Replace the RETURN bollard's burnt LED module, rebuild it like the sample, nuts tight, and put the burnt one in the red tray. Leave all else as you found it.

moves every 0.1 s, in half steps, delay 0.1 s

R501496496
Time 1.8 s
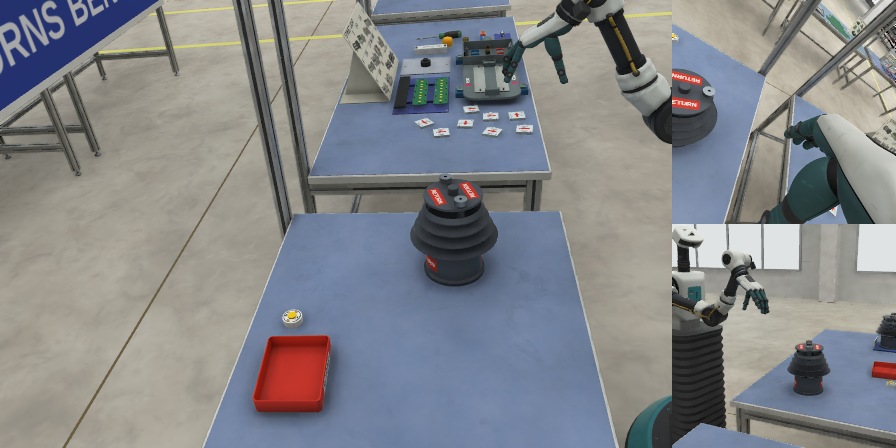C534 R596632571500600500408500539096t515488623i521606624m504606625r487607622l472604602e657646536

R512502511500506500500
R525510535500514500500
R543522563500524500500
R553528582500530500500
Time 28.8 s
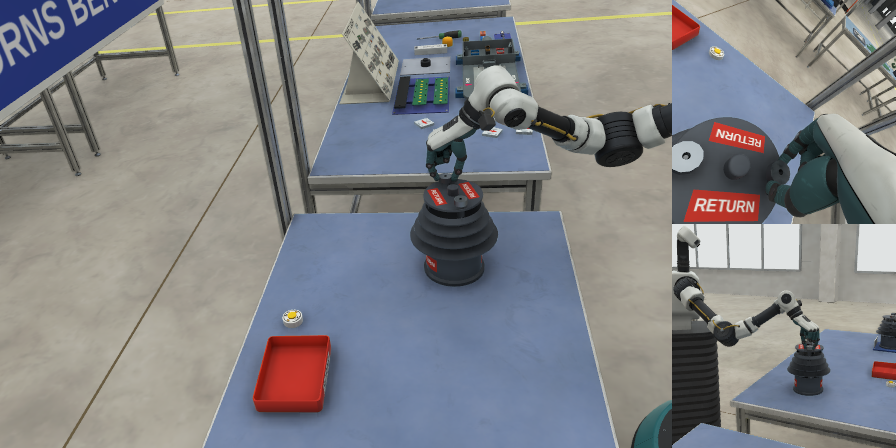C534 R543674547500600501400500509011t517529625i515566625m506544565r491541558l479541553e637665551

R502496500498394500500
R502494500496400501500
R502494500496406499500t498514496r500502499l500501499
R502494500498436501500
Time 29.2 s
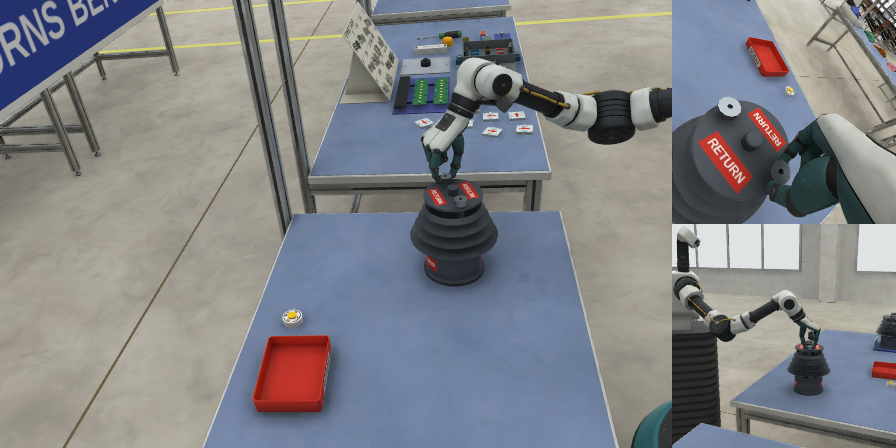C534 R543674547500600500418500443011t516530624i515566625m506545563r490542556l478541551e636656560

R504494499500468502500
R504496499
hold
hold
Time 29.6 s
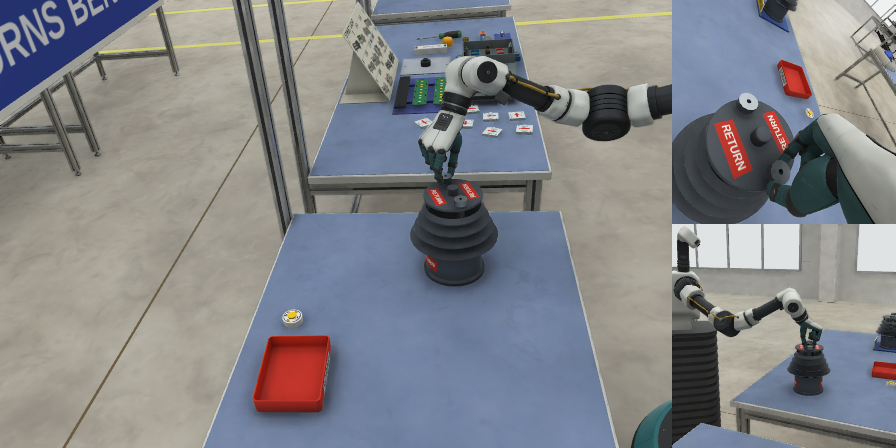C534 R543674547499600500432500426011t516529624i515566625m506545563r490543555l478542551e632651557

R504496499500506498500t499509498i502491498
R504496499500518500500t500501500i500498500
R504496499500546500500t500498500i500502500
R504496501500574500500t500497500i499504500
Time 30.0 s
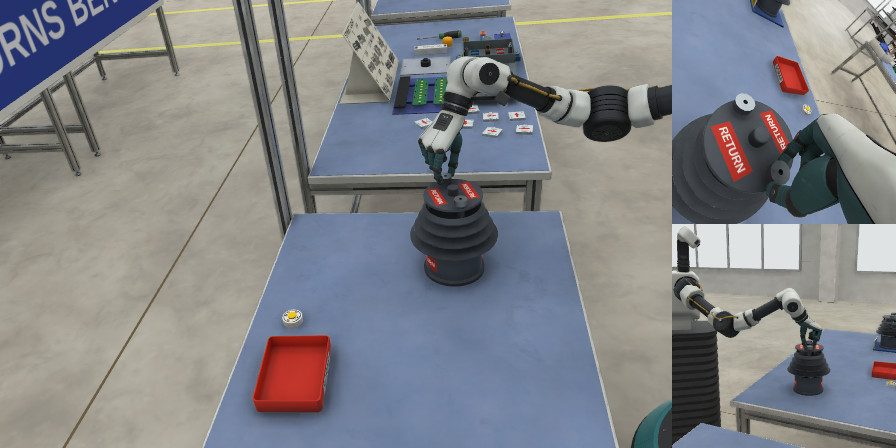C534 R543674547500600500427500432013t515528625i515567626m506545563r490543555l478542551e633652558

R504496501500594500500t500493500i500507500m500500502r500499501l500499501
R503496497500604500500i500506500m500499506r500499502
R503496495500608500500i501503500r500498506l501498505
R503496495500610500500m500500506r500499504l501499503
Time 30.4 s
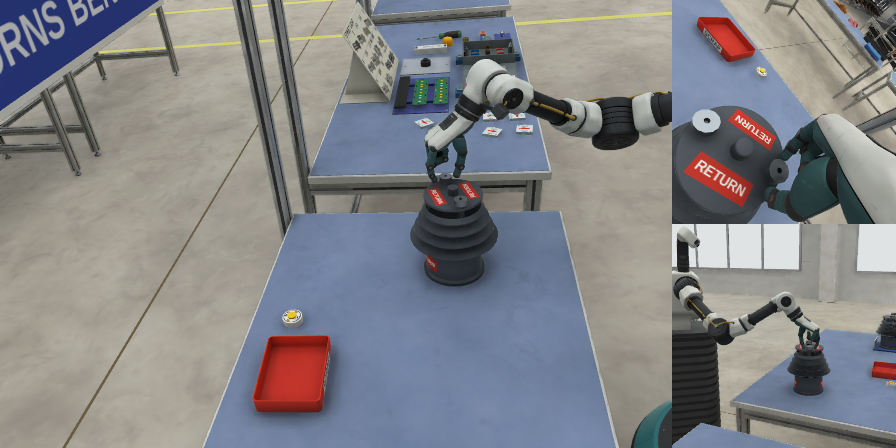C534 R543674548500600500401500488022t515522625i515574626m506544567r490542557l478541552e638660560

R503496497500610500500i500499500m500500506r500498507l501498506
R502498499500610500500r500499505
R502498499502610499500r500499505l500499504
R503498497502610499500r500500502
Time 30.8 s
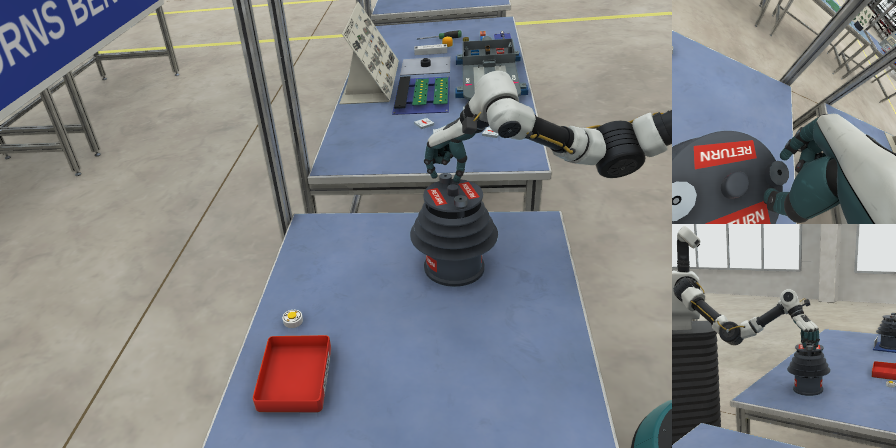C534 R543674548499600499419500558023t515521625i515573626m506544573r490540564l479539558e634666542

R503496495502604499500m500500501
R505496497500600498500
R505494497500580498500
R505494497500548498500
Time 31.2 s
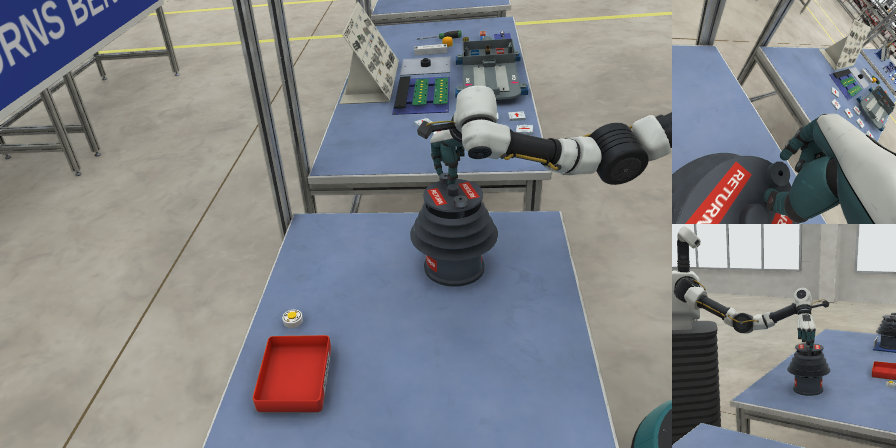C534 R543674547500600499475500597023t515521625i515573626m507544574r490540566l478539559e626657524

hold
hold
hold
Rt500506500i500493500
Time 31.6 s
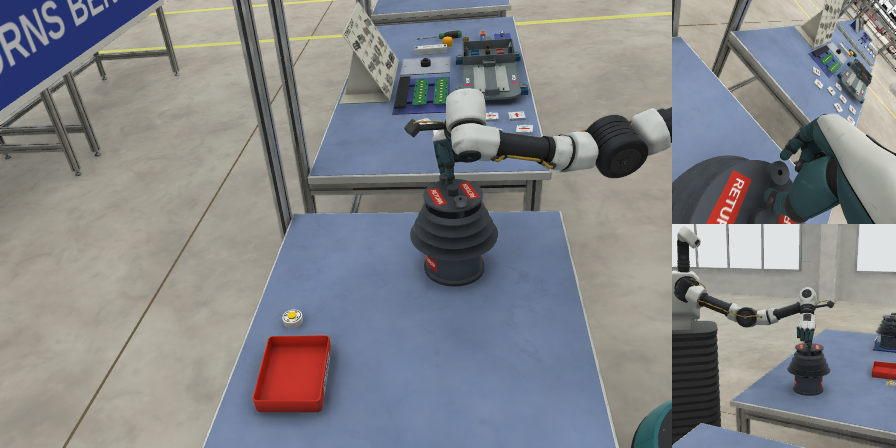C534 R543673547500600500488500599023t515521625i515573626m507544574r490540566l478539559e623651519

hold
Rt500506500i500493500
Rt499506500i500493500
Rt500505500i501493500
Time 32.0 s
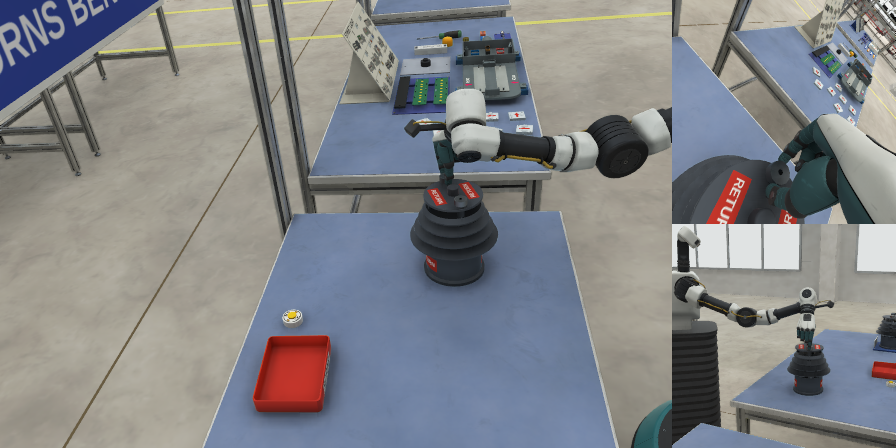C534 R543674547500600500488500599013t515527625i515567626m507544574r490540566l478539559e623651519

Rt500503499i500498499
Rt500505498i501492497m500500499
Rt501511497i502487496m500500497r500500497l501501498
R504496499t501515496i502483495
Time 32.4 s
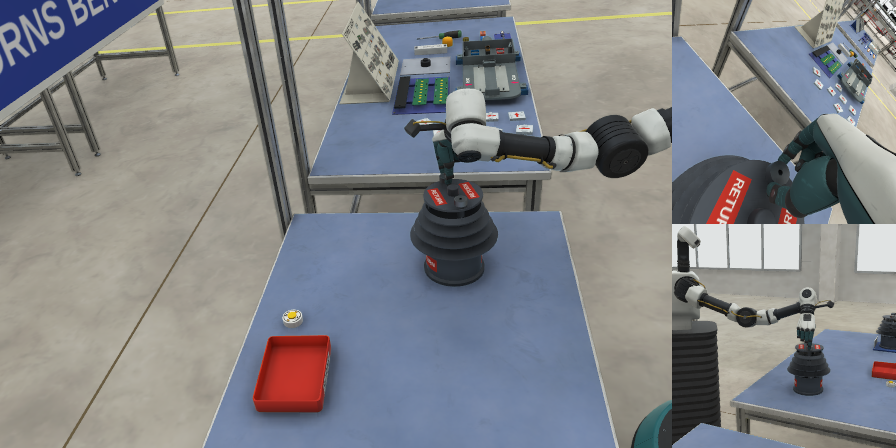C534 R543674547500600500488500599011t515528624i515565626m507544574r490540566l478539559e623651519

Rm500500497r500500497l501501497
R504496499500488500500m500500497r500500497
R504496499500456500500m500500497r500500497l500500498
R504496499500426502500m500500497r500500497l500500498
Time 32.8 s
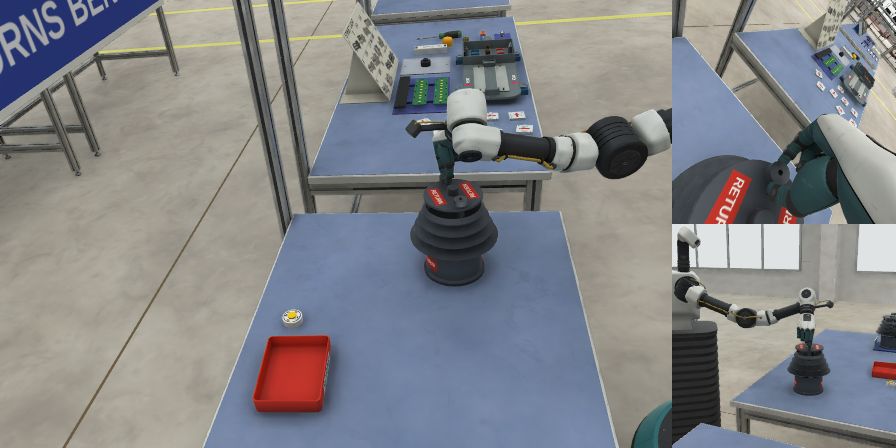C534 R543674547501600500482500598010t515529624i515564626m507544570r490540562l479540556e623652520

R504496499500406502500
R502496500500396500500m500500497r500501497l500501498
R502496500500390500500
R502496499500388500500m500500497l500501498
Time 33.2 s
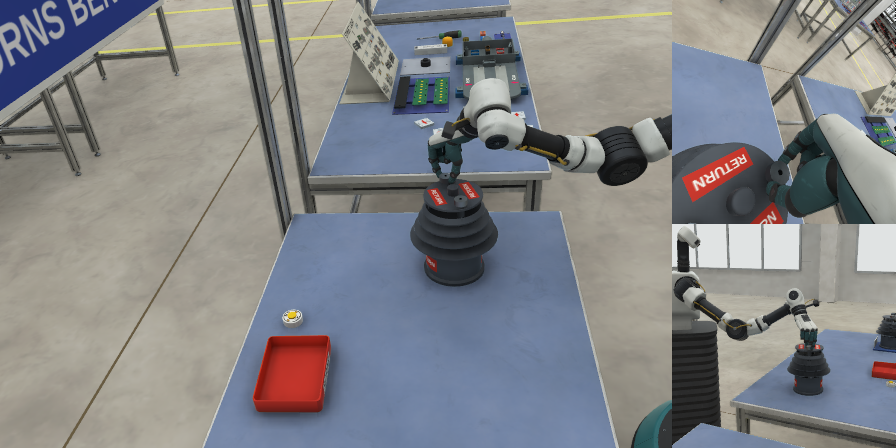C534 R543674547500600500427500569010t516529624i515564626m507544567r490541559l479540554e630664532

R504496499500388500500m500500497r499501498l500501498
R504496499498388500500
R504496499498390500500
R504496499498392500500i503484495m500501499r500502499
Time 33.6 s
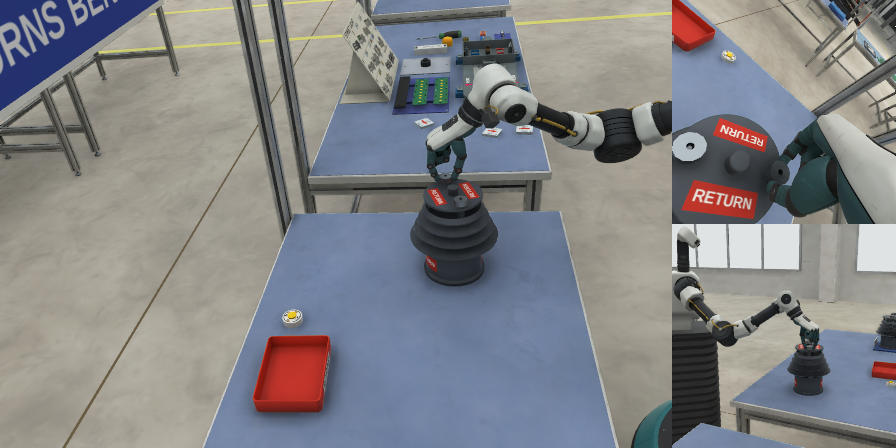C534 R543674547500600501400500500010t516529624i515565626m507544563r490542556l478542551e637664553

R504496499498398500500
R504496499496402499500
R504496499496420499500
R504496499498450500500
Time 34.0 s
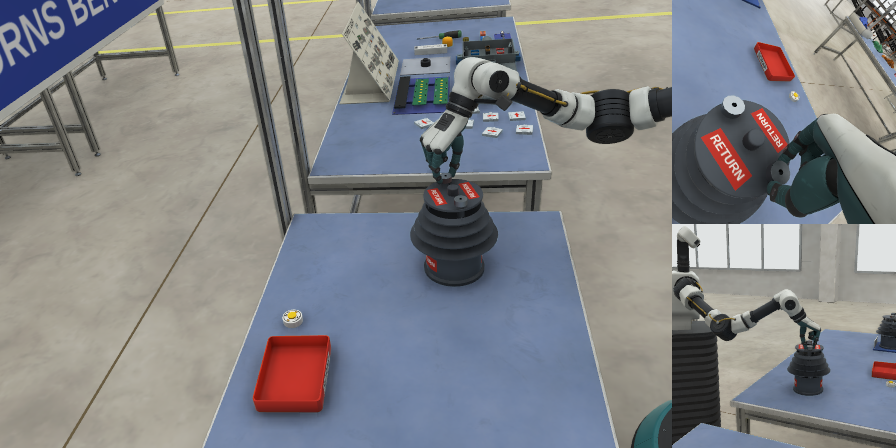C534 R543674547500600501423501437010t515529624i515565626m507545563r490543556l478542551e636655560

hold
hold
hold
R504496499498508500500t500508498i501490498
R504496499498518500500t500501500i500498500
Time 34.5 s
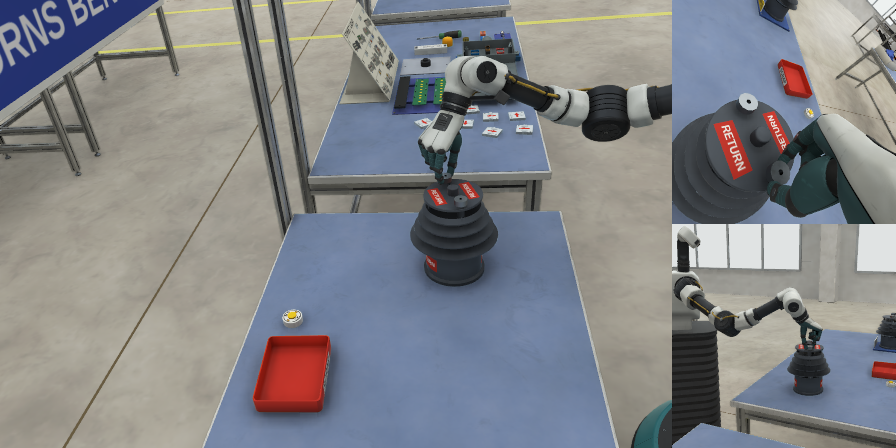C534 R543674547500600500432500426011t515529624i515565626m507545563r490543556l478542551e632651557

R504496499500546500500t500498500i500502500
R504496499502574500500t501497500i500504500
R504496499500594500500t501493500i500508500m500499502r500499501l500499501
R504496501500604500500t501492500i500508499m500499506r500499502l500500503
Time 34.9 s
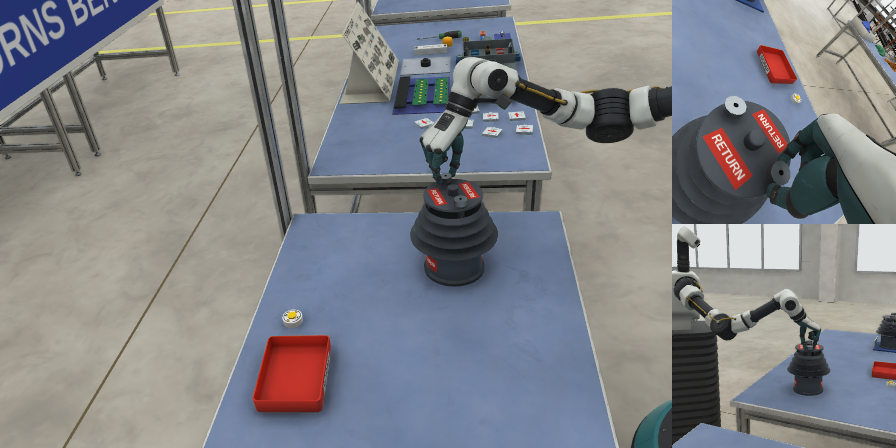C534 R543674547500600500415500448014t514527625i515568626m507545563r490543556l478542551e636655561

R502498499500610500500t500495500i500504499m500498507r500498506l500499504
R501498496500610500500m499499507r500499504
R501496496500610500500i500499500m499500506r500499507l501498504
R503496497500610500500t500501500i500499500r500499505
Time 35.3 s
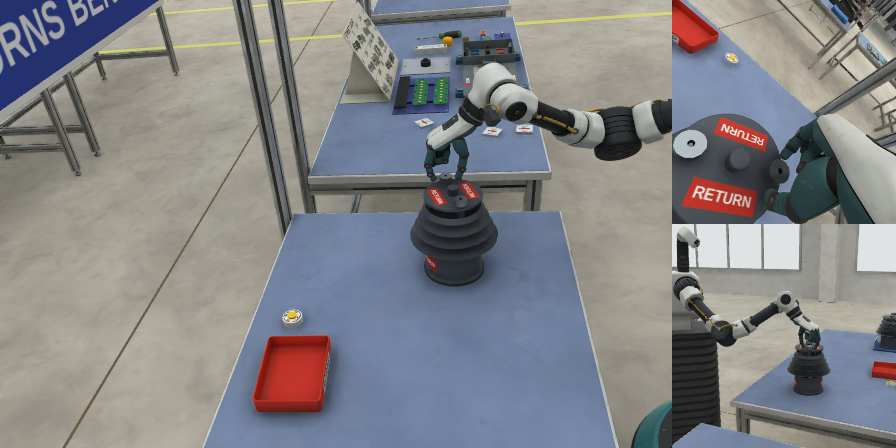C534 R543674547500600499401500516023t515520625i515574625m507543570r490541561l478541555e637664553

R505496497502610499500l501499503
R505496497502610499500
R503496497502606499500m500500501r500500501l500500502
R502496499500600498500
